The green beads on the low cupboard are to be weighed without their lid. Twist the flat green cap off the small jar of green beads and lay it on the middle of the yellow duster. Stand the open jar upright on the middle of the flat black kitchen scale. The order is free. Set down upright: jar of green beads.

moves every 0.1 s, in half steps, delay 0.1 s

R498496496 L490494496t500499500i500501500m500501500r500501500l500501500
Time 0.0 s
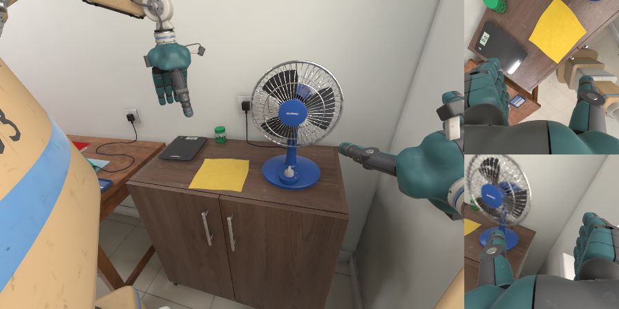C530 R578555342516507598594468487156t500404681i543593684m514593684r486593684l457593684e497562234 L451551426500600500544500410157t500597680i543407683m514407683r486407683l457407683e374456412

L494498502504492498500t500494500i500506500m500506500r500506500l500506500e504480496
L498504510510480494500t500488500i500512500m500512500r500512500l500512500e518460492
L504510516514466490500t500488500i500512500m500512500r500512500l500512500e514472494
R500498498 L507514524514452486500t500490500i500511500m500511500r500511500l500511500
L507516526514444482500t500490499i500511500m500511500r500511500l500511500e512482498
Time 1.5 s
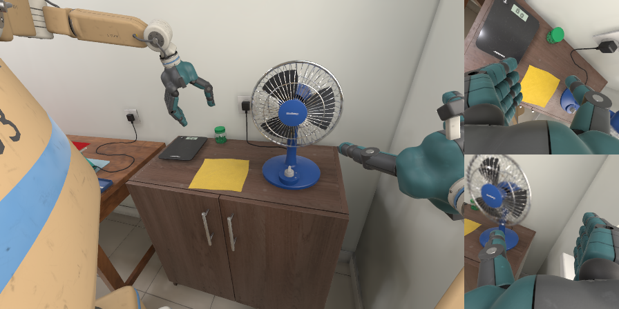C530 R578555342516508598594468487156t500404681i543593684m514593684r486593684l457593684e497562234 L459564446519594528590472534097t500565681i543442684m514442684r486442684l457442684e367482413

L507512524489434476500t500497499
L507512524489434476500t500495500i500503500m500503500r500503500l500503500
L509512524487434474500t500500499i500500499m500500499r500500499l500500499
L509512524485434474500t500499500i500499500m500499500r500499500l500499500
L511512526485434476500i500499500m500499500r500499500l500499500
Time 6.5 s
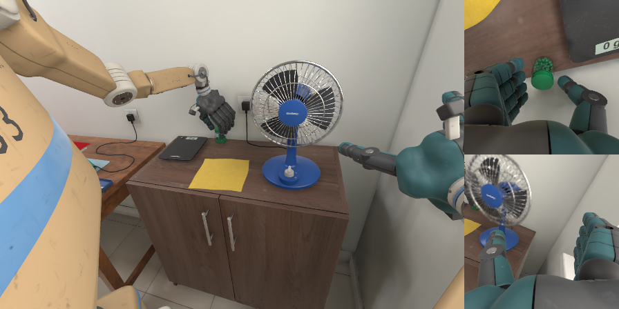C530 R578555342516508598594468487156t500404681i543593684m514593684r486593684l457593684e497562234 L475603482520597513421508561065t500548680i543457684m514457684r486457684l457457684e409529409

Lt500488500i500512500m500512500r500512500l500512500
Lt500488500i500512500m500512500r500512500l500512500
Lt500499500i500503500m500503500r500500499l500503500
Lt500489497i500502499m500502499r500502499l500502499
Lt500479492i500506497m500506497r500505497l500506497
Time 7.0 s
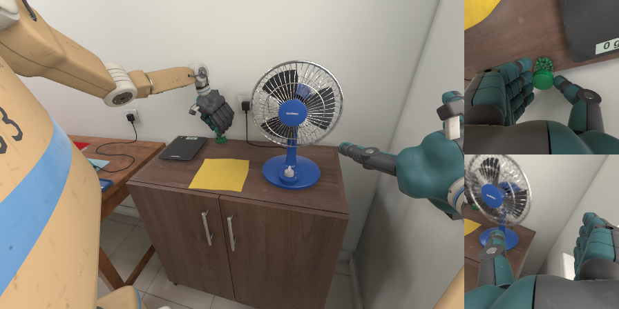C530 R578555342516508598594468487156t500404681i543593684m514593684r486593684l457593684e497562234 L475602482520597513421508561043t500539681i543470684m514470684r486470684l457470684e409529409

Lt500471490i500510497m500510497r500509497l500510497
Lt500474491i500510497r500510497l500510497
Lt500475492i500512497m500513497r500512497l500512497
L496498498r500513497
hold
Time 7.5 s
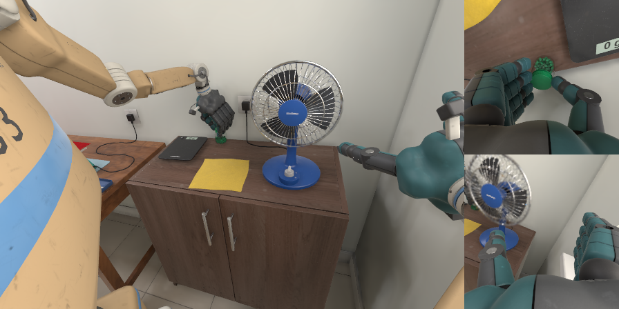C530 R578555342516508598594468487156t500404681i543593684m514593684r486593684l457593684e497562234 L475602482520597513421508561039t500534679i543469683m514469683r486469683l457469683e409529409

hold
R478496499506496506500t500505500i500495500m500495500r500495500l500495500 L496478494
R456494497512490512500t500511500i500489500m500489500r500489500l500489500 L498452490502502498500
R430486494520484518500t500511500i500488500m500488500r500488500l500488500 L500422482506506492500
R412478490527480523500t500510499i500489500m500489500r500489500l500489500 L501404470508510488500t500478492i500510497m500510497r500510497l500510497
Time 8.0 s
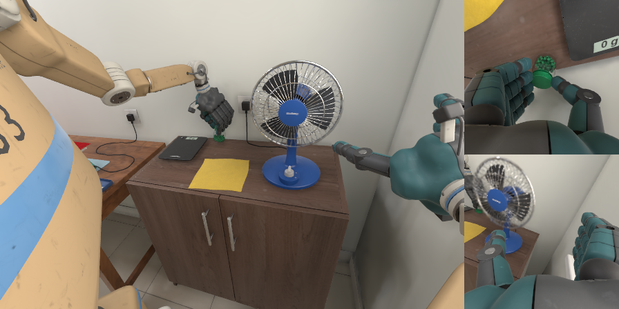C530 R574555342513504599595472489154t500408681i543588684m514588684r486588684l457588684e494563234 L475598482521597514422508562030t500529678i543473683m514473683r486473683l457473683e406527410

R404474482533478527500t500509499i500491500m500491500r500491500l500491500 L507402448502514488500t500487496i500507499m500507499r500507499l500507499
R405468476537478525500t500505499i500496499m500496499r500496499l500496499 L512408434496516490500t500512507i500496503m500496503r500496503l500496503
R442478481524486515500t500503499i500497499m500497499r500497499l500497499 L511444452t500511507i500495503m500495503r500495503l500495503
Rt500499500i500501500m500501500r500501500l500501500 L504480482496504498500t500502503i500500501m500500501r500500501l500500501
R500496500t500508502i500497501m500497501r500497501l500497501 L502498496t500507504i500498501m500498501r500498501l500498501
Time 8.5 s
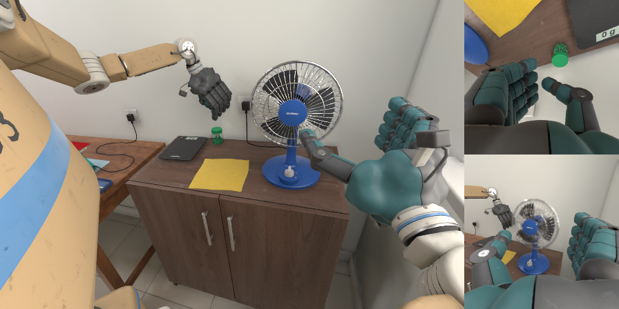C530 R551548338499479598600494500129t500420681i543575683m514575683r486575683l457575683e480568233 L477576471531594514429513569011t500517676i543480683m514480683r486480683l457480683e390519413

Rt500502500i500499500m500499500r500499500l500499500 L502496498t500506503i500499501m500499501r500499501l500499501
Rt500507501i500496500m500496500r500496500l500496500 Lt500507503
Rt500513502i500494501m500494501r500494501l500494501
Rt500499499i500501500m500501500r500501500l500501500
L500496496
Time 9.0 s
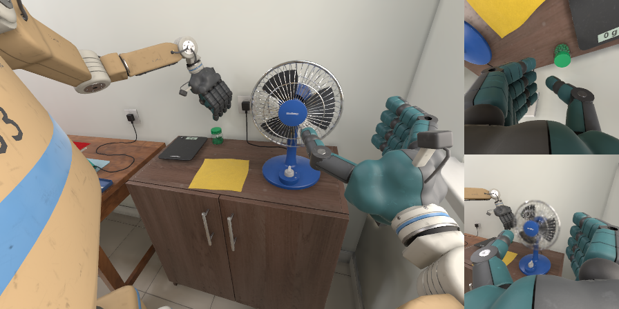C530 R551548339497479598600494501120t500426682i543572684m514572684r486572684l457572684e481568233 L477576471531594512430514570019t500523680i543478684m514478684r486478684l457478684e390518413

L498498500t500505500i500497500m500497500r500497500l500497500
L492504504498500504500t500510500i500491500m500491500r500491500l500491500
L486512510496498506500t500515500i500486500m500486500r500486500l500486500
L482520516496498510500t500518500i500483500m500483500r500483500l500483500
L476526521494498512500t500520500i500482500m500482500r500482500l500482500
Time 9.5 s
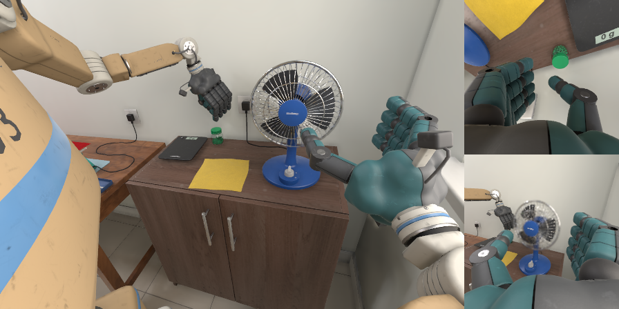C530 R551548339497479598600494501124t500424681i543574684m514574684r486574684l457574684e481568233 L476578472529595510429514569034t500530680i543471684m514471684r486471684l457471684e392519413

L473534525494496514500t500516500i500486500m500486500r500486500l500486500
L473544525494496514500
L481550522496498512500
L490550516498498510500
L496544510
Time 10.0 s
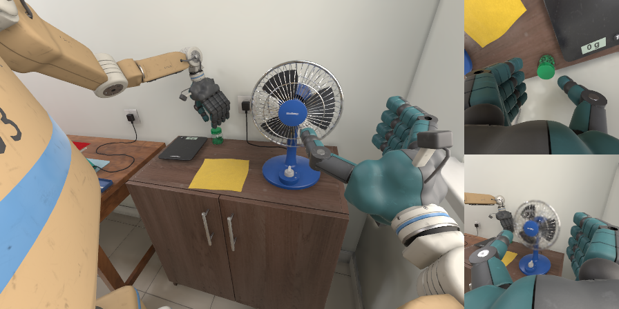C530 R551548339498479598600494501125t500423680i543574684m514574684r486574684l457574684e481568233 L470590479517598504426510567072t500549680i543452684m514452684r486452684l457452684e404523413

L500536504
L500528502502500502500
L502522500
L504514500
L502510498
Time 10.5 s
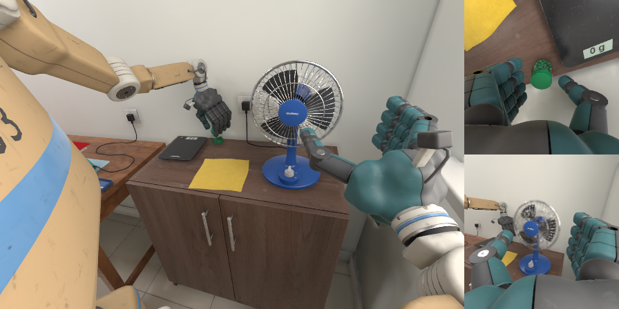C530 R551548339497479598600494501125t500423680i543574684m514574684r486574684l457574684e481568233 L470601481514599503426508567073t500551680i543452684m514452684r486452684l457452684e412525411

hold
hold
hold
hold
L500496496t500496500i500504500m500504500r500504500l500504500
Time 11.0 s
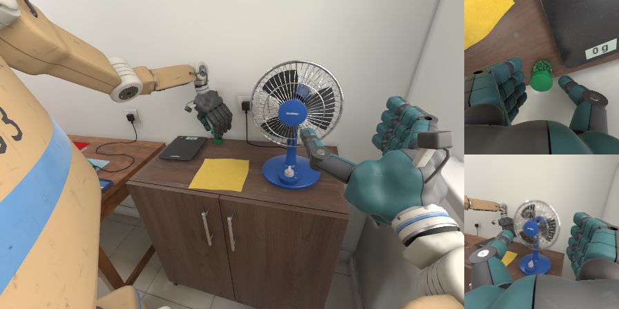C530 R551548339497479598600494501125t500423680i543574684m514574684r486574684l457574684e481568233 L470603481514599504426508567073t500551680i543452684m514452684r486452684l457452684e413526411

L504496496t500490500i500510500m500510500r500510500l500510500
Lt500488500i500512500m500512500r500512500l500512500
Lt500488500i500513500m500513500r500513500l500513500
Lt500488500i500513500m500513500r500513500l500513500
Lt500488500i500513500m500513500r500513500l500513500
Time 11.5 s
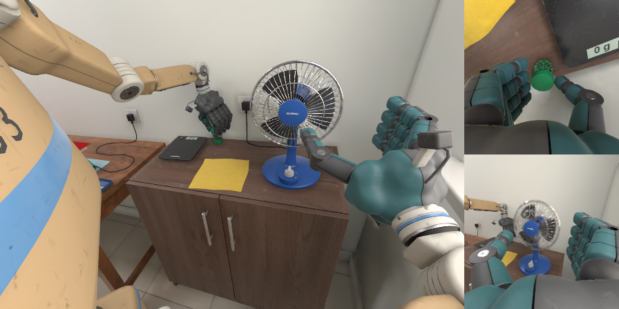C530 R551548339497479598600494501125t500423680i543574684m514574684r486574684l457574684e481568233 L471603481514599504426508567050t500540681i543465684m514465684r486465684l457465684e414526411

Lt500495500i500508500m500508500r500508500l500508500
Lt500490497i500503498m500502498r500502498l500503498
Lt500479493i500506497m500505497r500505497l500506497
Lt500471489i500509496m500508496r500508496l500509496
Lt500473491m500510497r500510497
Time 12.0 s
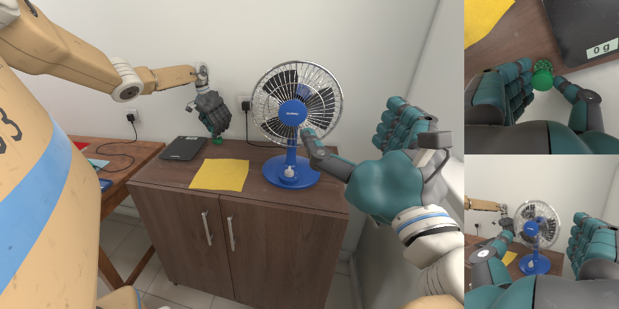C530 R551548339497479598600494501125t500423680i543574684m514574684r486574684l457574684e481568233 L471603481514599504426508567041t500536680i543470684m514470684r486469684l457470684e414526411

Li500512497m500513497r500513497l500512497
hold
hold
L498494494
hold
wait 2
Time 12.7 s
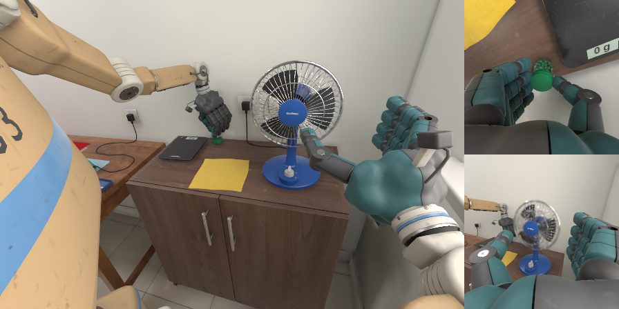C530 R551548339497479598600494501125t500423680i543574684m514574684r486574684l457574684e481568233 L471603481514599504426508567040t500535679i543469684m514469684r486469684l457469684e414526411

R480488494508494504500 L498472494502500498500
R458476491516486510500 L500448490504500496500
R436460484526478513500 L500420482508504490500
R421450476534472517500 L503404468510508484500
R417446468542468519500 L509400450508510484500
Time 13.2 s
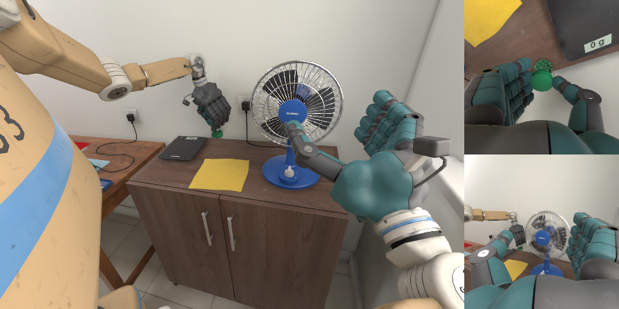C530 R541542337488465593599501513125t500423680i543574684m514574684r486574684l457574684e477569234 L472591479519598508428508568040t500535679i543469684m514469684r486469684l457469684e405525411

R425446460546468515500 L516406432502518486500
R459460453534476499500 L524418419498536492500
R491474450518484486500 L530428413498554498500
R507480454506492480500 L532434407500568500500
R507480462500498480500 L530438407502574498500
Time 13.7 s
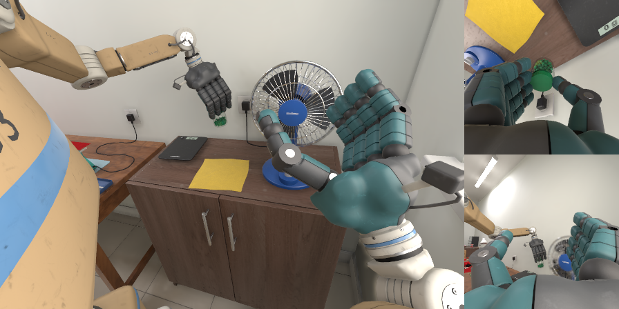C530 R528531325471441575594496534125t500423680i543574684m514574684r486574684l457574684e474569236 L478569460529596503454511588040t500535679i543469684m514469684r486469684l457469684e389515414

R499486478 L524442415504574496500
R496492492500498496500 L522446421504576494500
L520450425506576492500
L522452427506576490500
L522452427508574488500
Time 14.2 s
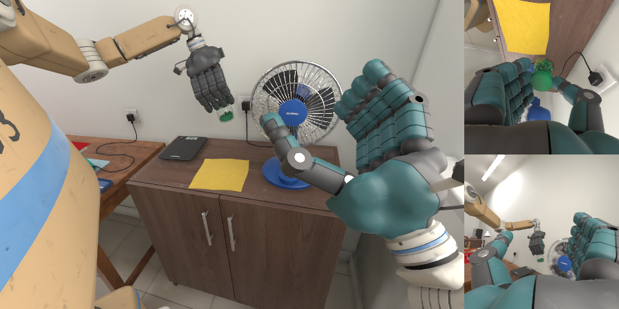C530 R529529322466444576593490535125t500423680i543574684m514574684r486574684l457574684e479568231 L485555438530595487523506597040t500535679i543469684m514469684r486469684l457469684e390511416

L524452429508574486500
L520454431510574484500
L520456433510572482500
L518458436508570480500
L518458438507570478500
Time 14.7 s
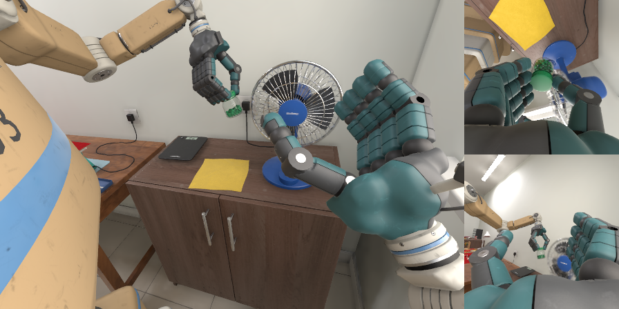C530 R529529322466444576593490535125t500423680i543574684m514574684r486574684l457574684e479568231 L492544420530592475580490559040t500535679i543469684m514469684r486469684l457469684e396511417

L518458438509570478500
L520456435509570476500
L520458435509570474500
L518458436509568472500
L518458436509566470500
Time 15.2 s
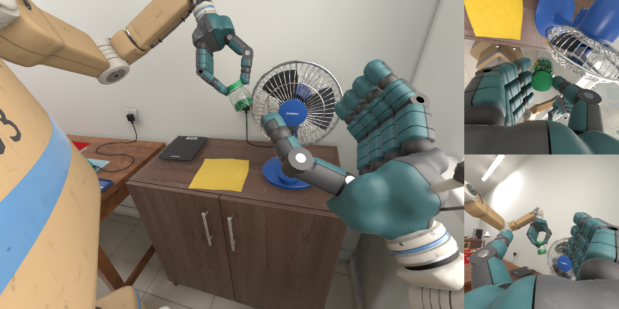C530 R529529322466444576593490535125t500423680i543574684m514574684r486574684l457574684e479568232 L498533403530588463594466496040t500535679i543469684m514469684r486469684l457469684e405513417

L518458436509566468500
L518458434509566468500
L520456431509566466500
L522454429507566464500
L522452427507564462500
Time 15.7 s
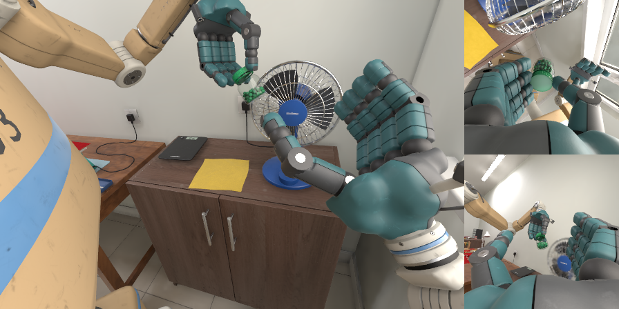C530 R529529322466444576593490535125t500423680i543574684m514574684r486574684l457574684e479568232 L504522385530582452558444441040t500535679i543469684m514469684r486469684l457469684e417516415

L522450423507562460500
L522450421505560460500m500514496r500514496
L526452415503560458500
L530456409501556456500
L532474411499548460500
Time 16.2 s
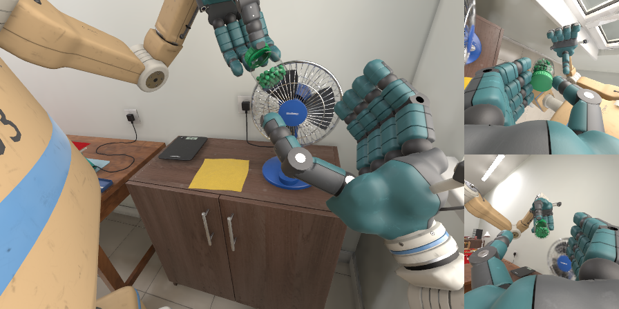C530 R529529322466444576593490535125t500423680i543574684m514574684r486574684l457574684e479568232 L511509363528574439492438422040t500535679i543469684m514469684r486469684l457469684e435520410

L528492419499538468500
L521506441499524478500
L513512462498514486500
L504508482498506494500
hold
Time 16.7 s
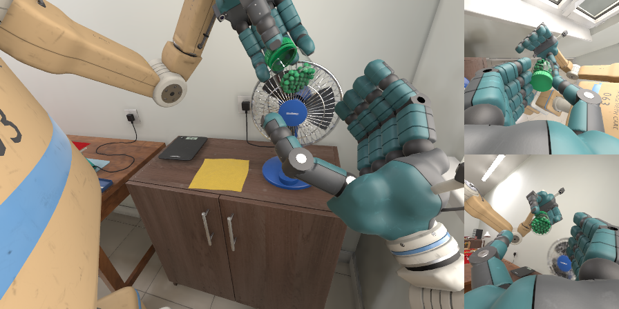C530 R529529322466444575593490535125t500423680i543574684m514574684r486574684l457574684e479568232 L518510347526567431457444429040t500535679i543469684m514469684r486469684l457469684e449528397

hold
hold
hold
hold
R498496496 L500498498
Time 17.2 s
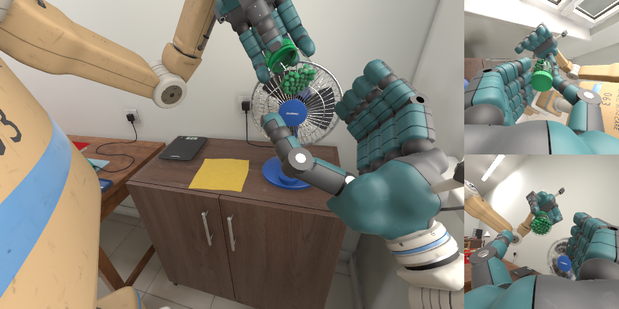C530 R529529322466444576593490535125t500423680i543574684m514574684r486574684l457574684e479568232 L518510347527567431457444429040t500535679i543469684m514469684r486469684l457469684e449529397

R498494494 L500500498
L498500498500500498500
hold
hold
hold
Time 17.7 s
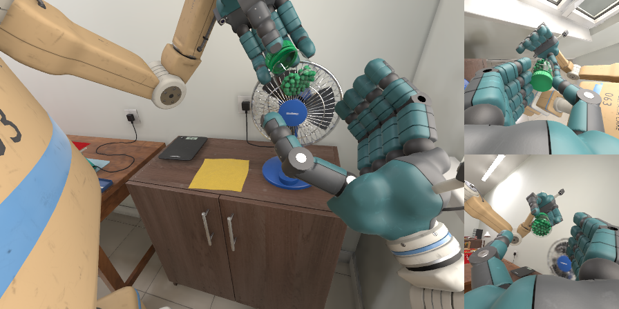C530 R529529321466444576593490535125t500423680i543574684m514574684r486574684l457574684e479568231 L518510347527567431457444429040t500535679i543469684m514469684r486469684l457469684e448529397

R494490508t500505500i500496500m500496500r500496500l500496500
R488482520t500510500i500490500m500490500r500490500l500490500
R485474530t500512500i500489500m500489500r500489500l500489500
R483472534t500512500i500489500m500489500r500489500l500489500
R485474532t500512500i500489500m500489500r500489500l500489500
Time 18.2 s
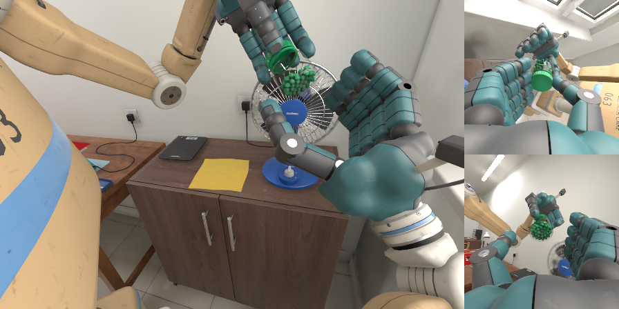C530 R527525327466444575593490535108t500431680i543565684m514565684r486565684l457565684e477568235 L518510347527567431457444429040t500535679i543469684m514469684r486469684l457469684e448529397

R487480522t500512500i500489500m500489500r500489500l500489500
R490482514t500512500i500489500m500489500r500489500l500489500
R492486510t500512500i500489500m500489500r500489500l500489500
R496490504t500512500i500488500m500488500r500488500l500488500
Rt500512500i500488500m500488500r500488500l500488500
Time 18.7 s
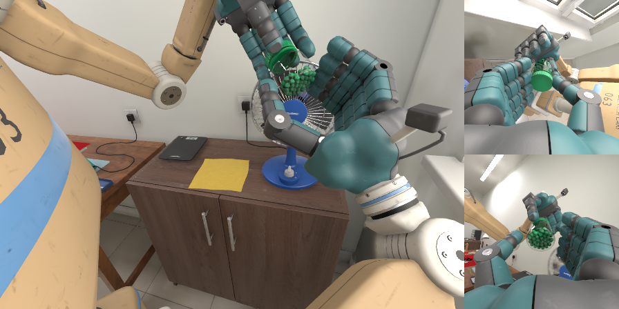C530 R524521333466444575593490535076t500447680i543549684m514549684r486549684l457549684e475568242 L518510347527567431457444429040t500535679i543469684m514469684r486469684l457469684e449529397

Rt500512500i500488500m500488500r500488500l500488500
Rt500512500i500487500m500487500r500487500l500487500
Rt500512500i500487500m500487500r500487500l500487500
Rt500501500i500492500m500496500r500492500l500492500
Rt500511497i500497498m500498498r500498498l500497498
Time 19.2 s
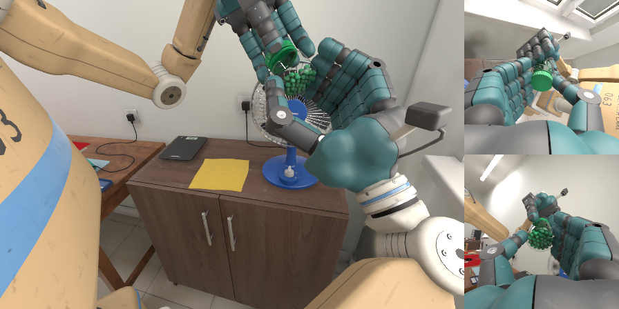C530 R524521333466444576593490535051t500456681i543533685m514533685r486533685l457533685e475568242 L518510347527567431457444429040t500535679i543469684m514469684r486469684l457469684e449529397

R496498498500500498500t500523494i500494497m500495497r500495497l500494497 Lt500476493
Rt500531490i500490496m500491496r500491496l500490496 L500496496
R498496496t500528491
Rt500527492i500488497m500488497r500488497l500488497
Rm500487497r500487497
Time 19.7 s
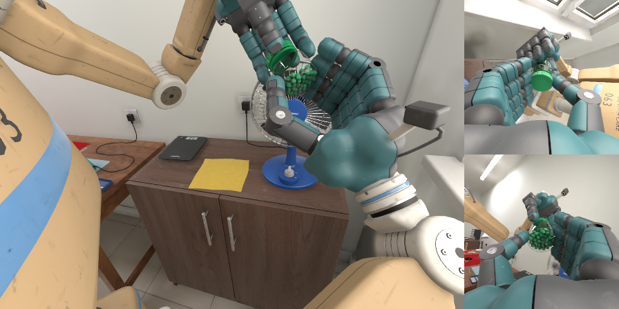C530 R524521333466444576593490534049t500460679i543535683m514535683r486535683l457535683e475568242 L518510347527567431457444429040t500535680i543469684m514469684r486469684l457469684e449530397

L498496496500500502500
L498496498496492510500
L498496498490484520500
L498496498485476532500
L500496498479468545500
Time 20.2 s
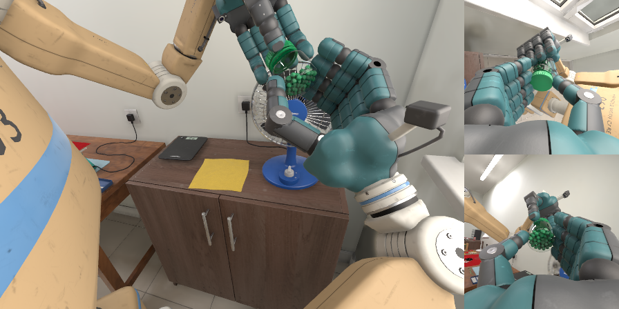C530 R524521333466444576593490535049t500460679i543535683m514535683r486535683l457535683e475568242 L518510347526567430469437429040t500535680i543469684m514469684r486469684l457469684e449529397

L500496498475460555500
L500496498472454563500
L498498498468448569500
L498498500468446571500
L496498500468446571500
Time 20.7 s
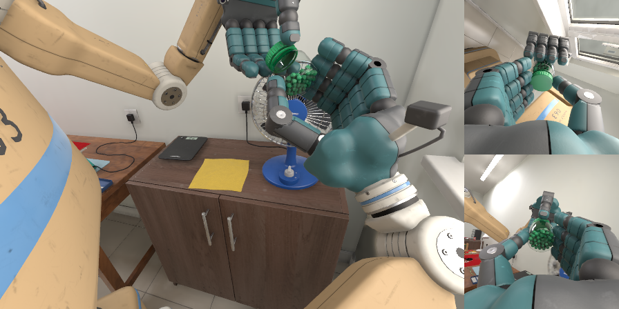C530 R524521333466444576593490535049t500460679i543535683m514535683r486535683l457535683e475568242 L518511347520560423537422449040t500535680i543470684m514470684r486469684l457470684e449530396

L496498498468446571500
L498498498468446571500
R500498496 L498498498468448571500
L496498496468448571500
L494496496468448571500
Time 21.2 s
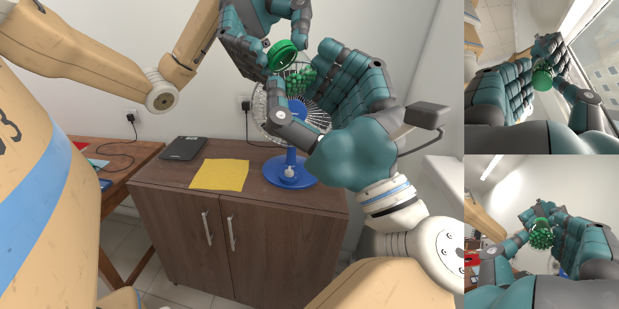C530 R524521333466444576593490535049t500460679i543535683m514535683r486535683l457535683e475568242 L518511348524550417592461503040t500535680i543470684m514470684r486470684l457470684e443533398

L494496496468448571500
L496498496468448571500
L496496496468448573500
L496496496468448571500
L496496496470450569500
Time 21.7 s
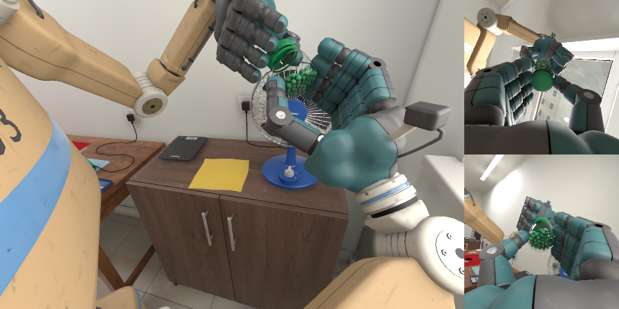C530 R524521333466444575593489535049t500460679i543535683m514535683r486535683l457535683e475568242 L518511348535543417579533551040t500535680i543470684m514470684r486470684l457470684e433535400

L496496494470454565500
L496494494473458557500
L496496496477464551500
L498494496481470542500
L498494496483476534500
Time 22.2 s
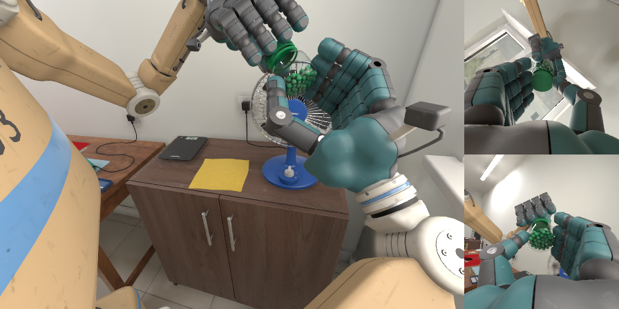C530 R524521333466444575593490535049t500460679i543535683m514535683r486535683l457535683e475568242 L517511348544545422524578558040t500536680i543470684m514470684r486470684l457470684e427535402

L498496496489482526500
L498496496492486518500
hold
L498496496498498502500
L498496496
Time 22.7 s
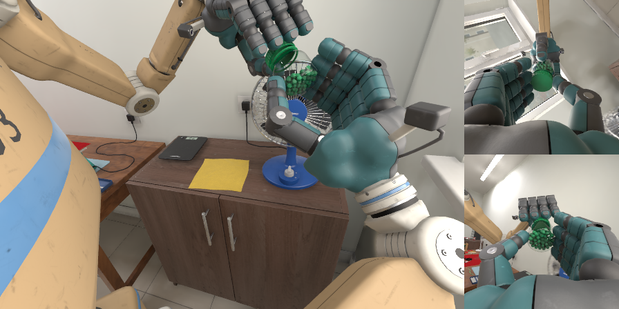C530 R524521333466444575593490535049t500460679i543535683m514535683r486535683l457535683e475568242 L517510348546547425501585553040t500536680i543470684m514470684r486470684l457470684e426535402

hold
Rt500520495i500491498m500490498r500490498l500491498
Rt500507499i500497499m500497499r500497499l500497499
Rt500499500i500501500m500501500r500501500l500501500
Rt500499500i500501500l500501500
Rt500499500i500502500m500502500r500502500l500502500
Rt500499500i500503500m500503500r500503500l500503500
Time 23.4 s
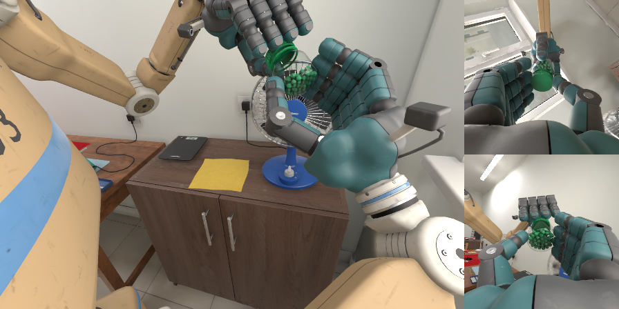C530 R524521333466444576593489535054t500457680i543536683m514536683r486536683l457536683e475568242 L517510348546547424501585553040t500536680i543470684m514470684r486470684l457470684e426535402

Rt500495500i500507500m500508500r500508500l500507500
Rt500487500i500512500m500514500r500512500l500512500
Rt500480500i500516500m500517500r500516500l500516500
Rt500484500i500513500r500513500l500513500
Rt500492500
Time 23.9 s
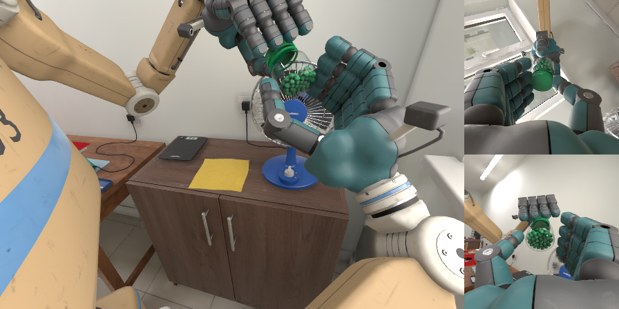C530 R524521333466444576593489535080t500445680i543551684m514551684r486551684l457551684e475568242 L517510348546547424501585553040t500535680i543470684m514470684r486470684l457470684e426535402

Rt500498500
R500498494 L496494500
R506508482i500501500r500501500l500501500 L490486514
R511520464 L479480535502502500500
R514526438 L463490559510504500500
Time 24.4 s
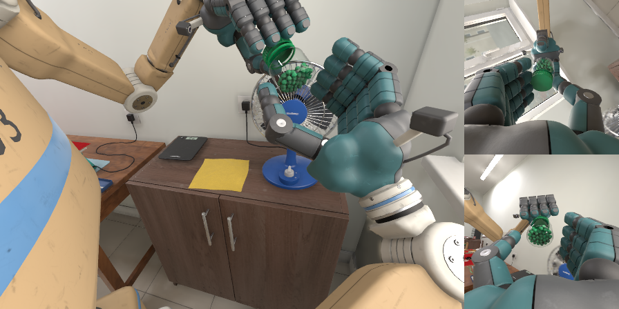C530 R525523331466445576593489535089t500440680i543556684m514556684r486556684l457556684e476568241 L516509350546547424501585553040t500535680i543470684m514470684r486470684l457470684e425533404

R514524418 L450508577516506502500
R508514414 L442526583520508502500
R502504420 L438538584524510501500
R498500438 L438544586526510501500t500476493m500514495r500514495
R497498456 L438544586526510501500
